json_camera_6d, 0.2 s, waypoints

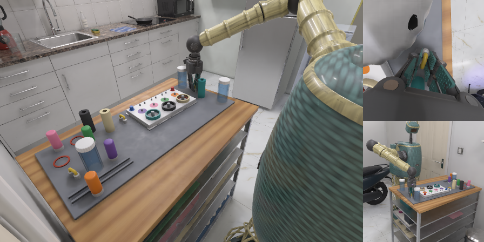R 71 -203 1123, 2 80 60, 93 -23 28, 17. Base. Camera 546, -2 -80 -60
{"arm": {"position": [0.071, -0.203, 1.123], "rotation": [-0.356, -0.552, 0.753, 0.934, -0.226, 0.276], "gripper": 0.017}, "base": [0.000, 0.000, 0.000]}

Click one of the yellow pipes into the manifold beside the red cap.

{"arm": {"position": [0.071, -0.217, 1.114], "rotation": [-0.357, -0.553, 0.753, 0.934, -0.227, 0.276], "gripper": 0.000}, "base": [0.000, 0.000, 0.000]}
